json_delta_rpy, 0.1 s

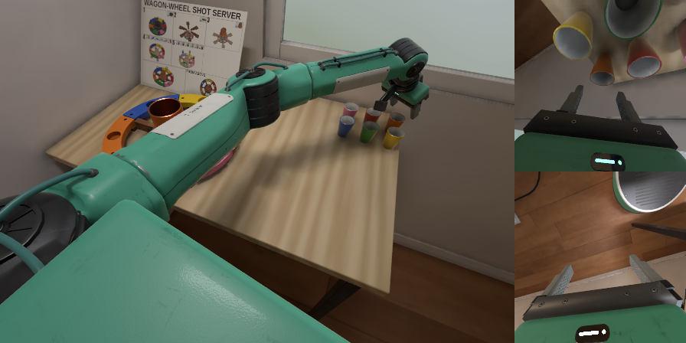R 337 -470 967, 0 0 -100, 0 100 0, 110. L 865 -24 888, 49 -28 -83, 50 86 0, 64. Base. Head 32 50. Camera 120 38 1318, 54 34 -77, 52 -85 0

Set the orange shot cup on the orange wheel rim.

{"left": {"position": {"x": -0.2, "y": 0.5, "z": -0.2}}}
